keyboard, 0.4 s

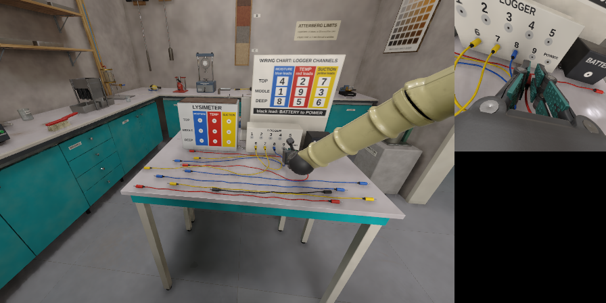R 292 402 735, 12 34 93, 99 -1 -12, 12. Base. Camera 1318, 0 47 88, 100 0 0

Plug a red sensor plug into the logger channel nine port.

> d2 f4 w5 x12
